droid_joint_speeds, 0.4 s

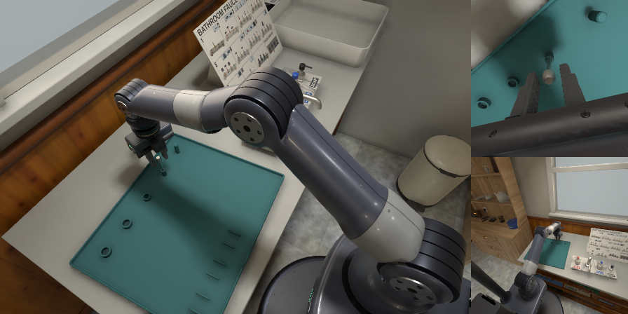R joints 2 63 44 0 73 14, 686 -17 90, 0 0 -100, -27 -96 0, 29. Torso joints 498. Base. Camera 245 283 749, 31 -50 -81, -86 -51 -2

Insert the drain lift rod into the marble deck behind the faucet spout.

[0.00, 0.00, 0.00, 0.00, 0.00, 0.00, 1.00, 0.000, 0.000, 0.000, 0.000]
